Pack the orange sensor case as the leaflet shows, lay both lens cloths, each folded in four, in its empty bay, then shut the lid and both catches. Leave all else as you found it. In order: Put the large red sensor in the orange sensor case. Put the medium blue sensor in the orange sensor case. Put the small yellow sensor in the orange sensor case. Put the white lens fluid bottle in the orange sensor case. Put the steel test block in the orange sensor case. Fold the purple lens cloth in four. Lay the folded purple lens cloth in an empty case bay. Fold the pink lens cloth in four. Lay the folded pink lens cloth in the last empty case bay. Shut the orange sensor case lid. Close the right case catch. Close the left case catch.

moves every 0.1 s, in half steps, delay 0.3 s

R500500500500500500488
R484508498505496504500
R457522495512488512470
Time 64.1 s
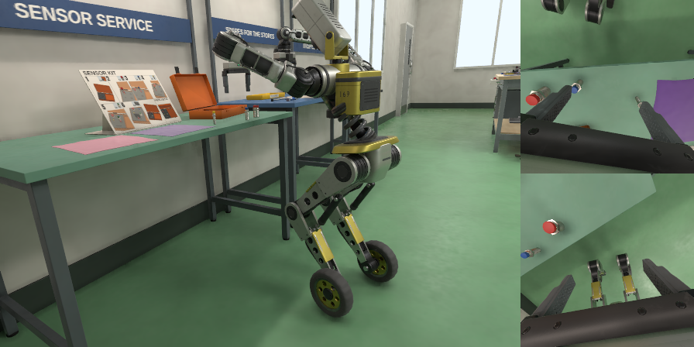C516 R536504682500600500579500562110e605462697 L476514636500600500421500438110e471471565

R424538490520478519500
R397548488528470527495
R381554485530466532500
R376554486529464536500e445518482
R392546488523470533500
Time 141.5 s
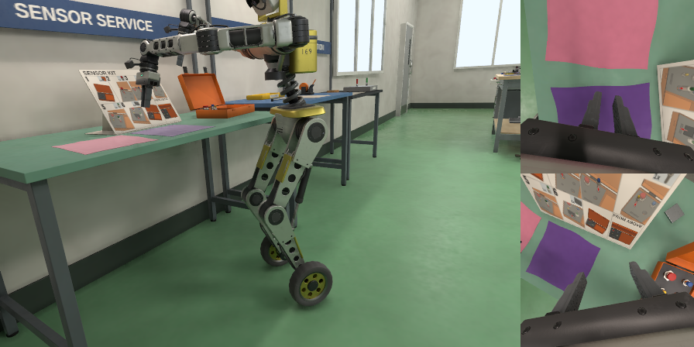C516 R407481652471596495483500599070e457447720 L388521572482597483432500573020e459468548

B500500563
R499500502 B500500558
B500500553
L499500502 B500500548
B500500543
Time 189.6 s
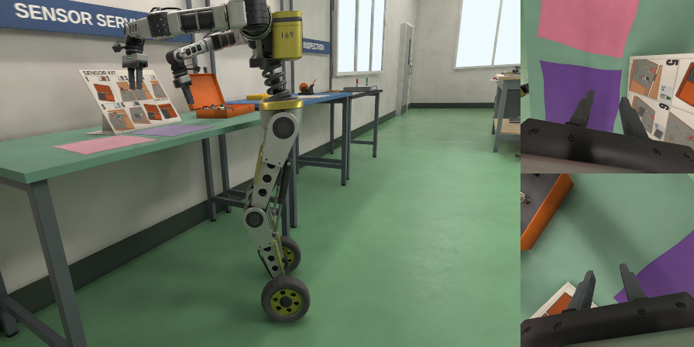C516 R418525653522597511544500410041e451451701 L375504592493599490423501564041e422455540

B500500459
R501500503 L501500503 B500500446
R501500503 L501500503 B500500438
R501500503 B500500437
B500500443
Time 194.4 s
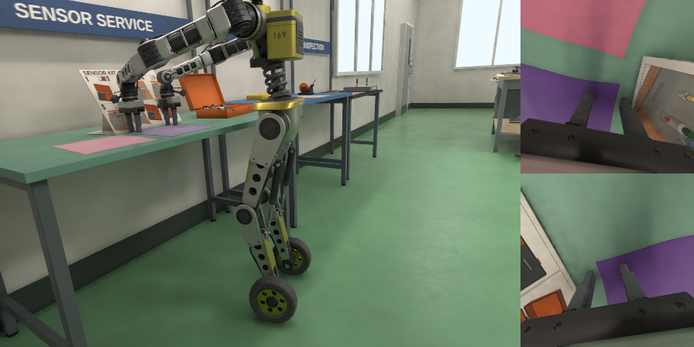C516 R395548639503600498583497444041e452469676 L367548595502600498417503556041e411476543

R497508501
R500508500500500500481 L497514501500500500490
L500512500500500500490
R499508502500500500490 L500512500500500500490
L500510500502500501490
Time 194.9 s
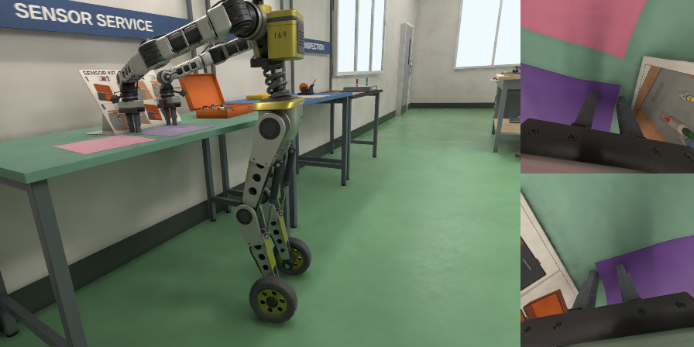C516 R395548639503600498583497444030e452470675 L367548595502600498417503556032e412476543

R499508502502500501494 L497510501502500501493
R499506502502500501494 L497510501502500501493
R503508499 L497510501
L498510499
R505508498 L500510500
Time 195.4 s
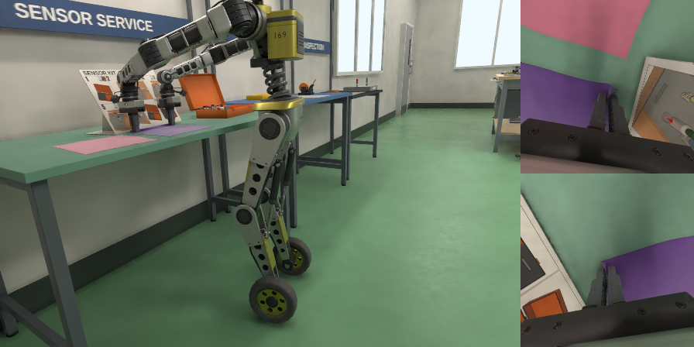C516 R396548639502600498583497444004e452469675 L368548595503600498417504556007e411477543

hold
hold
R505496498499500497500 L501498498
R509484495 L503486497
R511468494498500499495 L509470495500500500495
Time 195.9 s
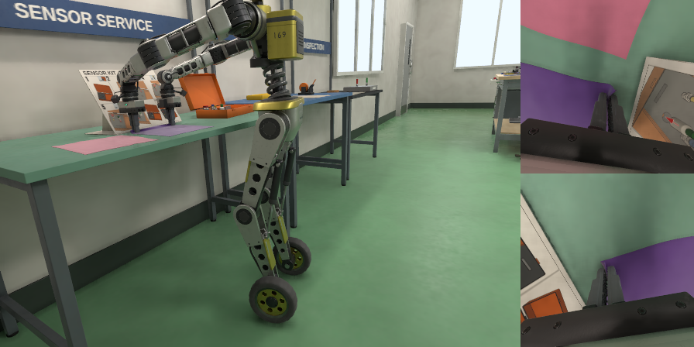C516 R396548639502600499583498444004e452469676 L368548595503600498417503556005e411477542

R518454488500500500500 L515456489501500503500
R532448481 L529450482
R544444473502500501500 L541448474501500503500
R555446466501500503500 L552450468503500503500
R561450462501500503500 L558454464
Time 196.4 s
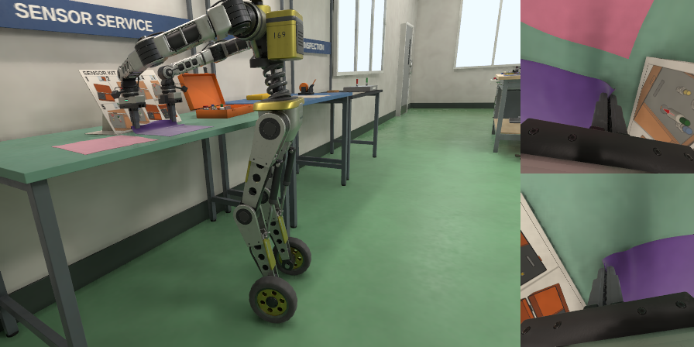C516 R398542637503600498583497444002e453466679 L370542593502600498417503556003e411474537

R564460461503500503500 L564462461502500501500
R564472460 L564472461501500503500
R569488459504500502500 L567488458503500503500
R570500457503500503500 L570502457503500503500
R568516457502500505500 L567516458503500503500
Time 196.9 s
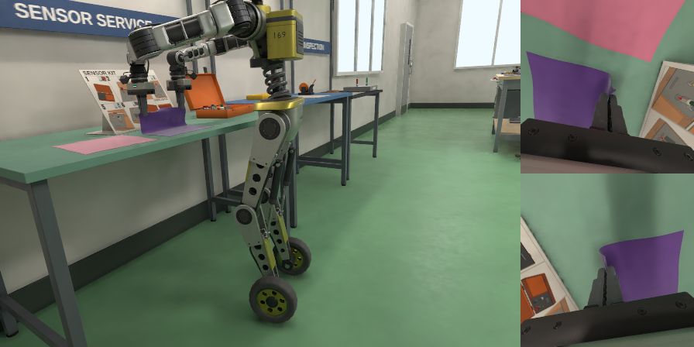C516 R413528628499600500583500444002e455458685 L384530585499600501417499556003e413470518

R564530460504500506500 L562530461503500503500
R556542465504500506500 L553542466505500504500
R545550471504500506500 L544548473504500506500
R530554480 L531550483504500506500
R521552487503500503500 L520550489503500503500
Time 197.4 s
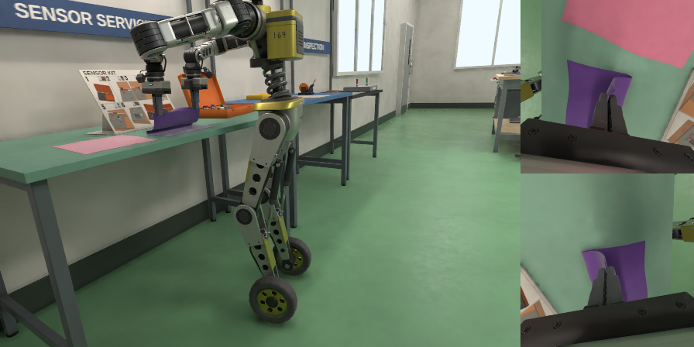C516 R431530617495600503583505444002e453458682 L401531574495600503417494556003e421470502

R511540494 L512540492501500503500
R506528496501500503520 L506528496501500503520
R503514499 L503514499
hold
R500500500
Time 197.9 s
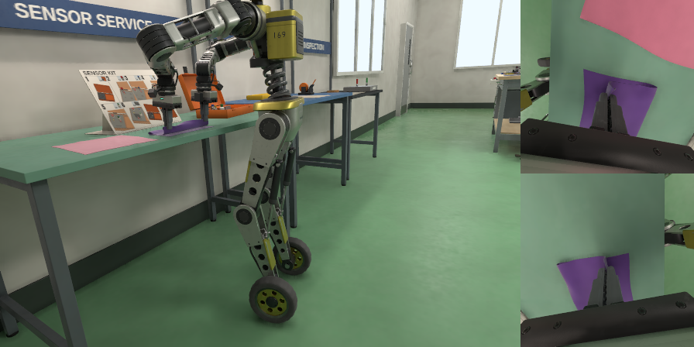C516 R439543611492599506583510444002e452466677 L409544569491599506418489556003e427473496

R503500499 L501500498
R509504495496500494500 L507504494498500495500
R515508489494500489500 L515508489494500489500e493494506
R521508485492500488503 L523508486490500487500
R529504482492500488500e501506498 L527504481492500488500
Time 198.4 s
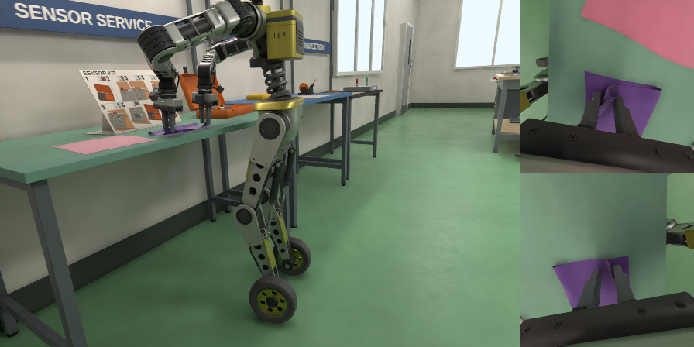C516 R439545611491599506582511444022e452467676 L409545568490599507418488556023e428474496

R532500481495500491500 L533500479495500491500
R530498480 L530498480
R519498486 L517498490
hold
L500500500
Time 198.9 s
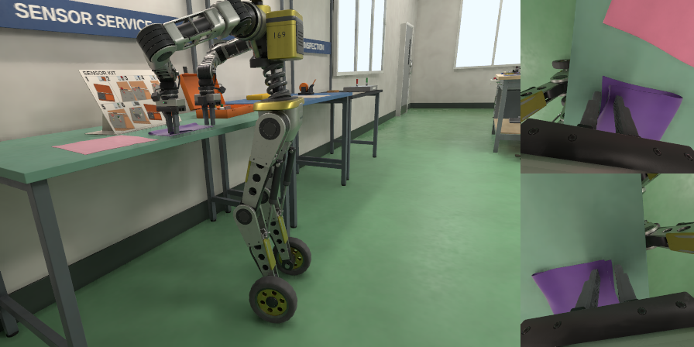C516 R445546607501600500583499444025e452470676 L416547564500600500417499556023e428473495

hold
R500496500 L500496500
R502474501 L503476499
R503450503499500502500 L505452498500502500504
R503432519502500501500 L501436498500514500500
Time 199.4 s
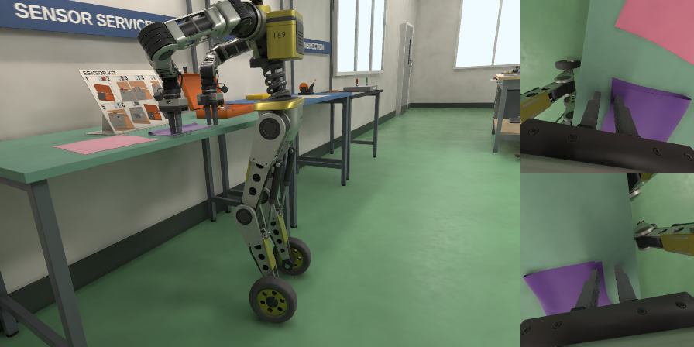C516 R448546605501600500583499444025e452470675 L418546563500600500417500556023e429472494

R500424541504500500500 L494434498498528499508
R496426572506500496500 L481450503499548502500
R494432597507500494500 L474470506500562504505
R495436611509500495500 L468484509501568507500
R496438613509500495500 L469490511500570511504
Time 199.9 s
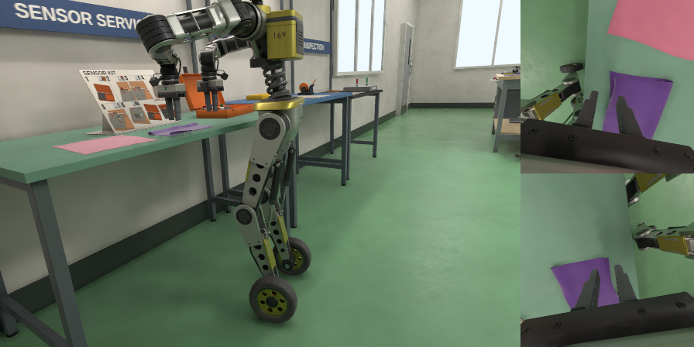C516 R448530612501600501583500444025e452462680 L417533562500600500426500568031e429468492

R496440613509500493500 L469494513499570513500e490490509
R498442614511500494500 L470496514498570510500
R500444615511500494500 L472498515497572507500
R504444616509500493500 L473502513494572504500
R504442616509500493500e583468545 L475502509493572497500
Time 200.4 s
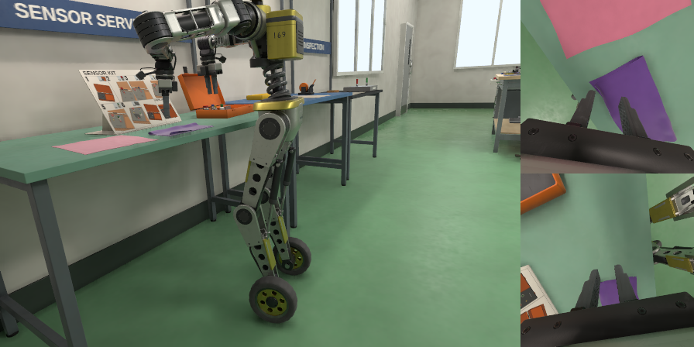C516 R447513641506599509583500444025e467449701 L409529565492600502481496598040e427465493

R506444611509500493500 L479502509491570490500
R505454587507500494500 L485502505494556489500
R503468560506500496500 L490500502496538490500
R502484531 L496500500497520492500
hold
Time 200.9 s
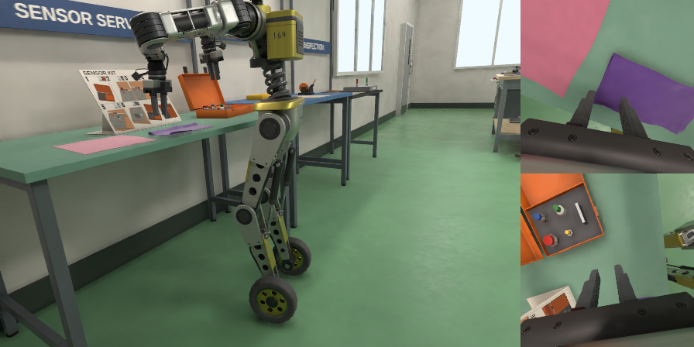C516 R449499668510598516583500444025e490440715 L403529568495600502540501592040e423464497

hold
hold
hold
L498518499502500501500
L498540499504500500500
L498560499506498496500
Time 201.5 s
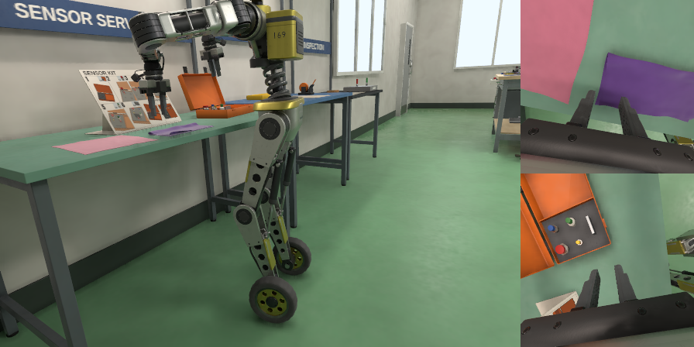C516 R449494676512598518583500444025e495440717 L402529568501600500556500583040e421464500

L498570499507498494500e503518503
L498560499
L498542499
L500526500
L500516500
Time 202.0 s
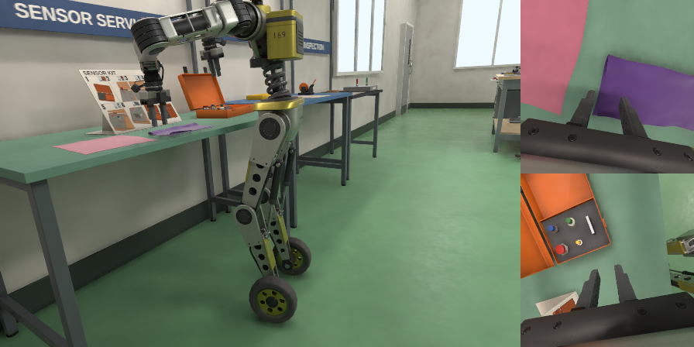C516 R449495676512598518583500444025e495439717 L402541568503600504555495583040e422468500

L500508500
hold
hold
L500500500
L500502500
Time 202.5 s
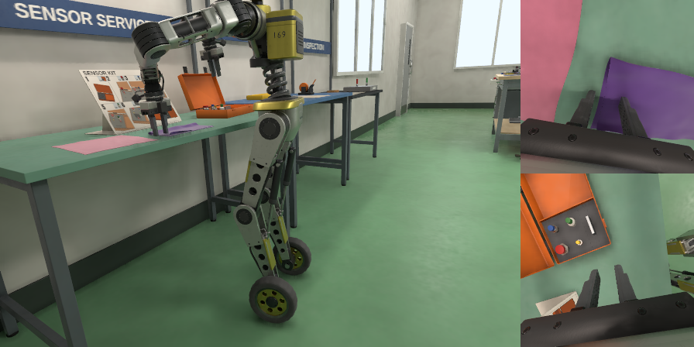C516 R449495676512598518583500444025e495439717 L401548568503600504555495583040e422471501

L499506497
L499508497
L499510497500500500493
L500510500
L505508509503500497491
L508508512
L509506510503500499490
L512506514
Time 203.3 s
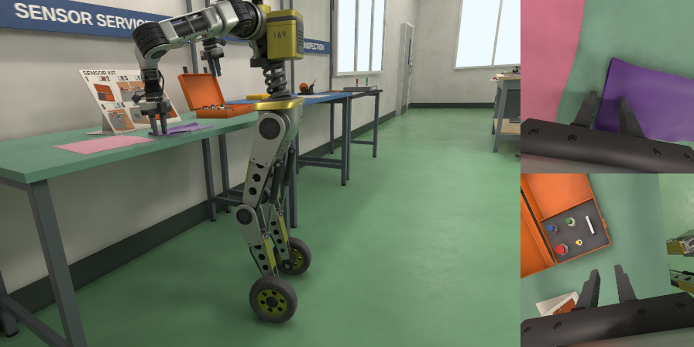C516 R450495676512598518583500444025e495439717 L401548567502600504555496583034e422471501

L508508512503500497492
L508506512503500497493
L505506509503500499495
L509506510
L510506513
